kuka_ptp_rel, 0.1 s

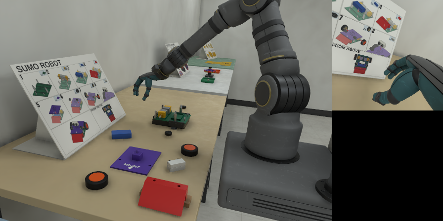R joints 61 25 33 111 53 6 -51, 526 -206 127, 27 20 -94, 85 -51 13, 43, tips 12 11 105, 17 66 105, 4 67 105. Torso joints 498. Base. Camera 175 652 378, 26 -91 -32, -96 -29 5

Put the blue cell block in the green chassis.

PTP_REL {A1 -5.46, A2 -1.11, A3 -0.78, A4 1.68, A5 9.40, A6 -6.07, A7 -1.05}
GRIP(42.7)
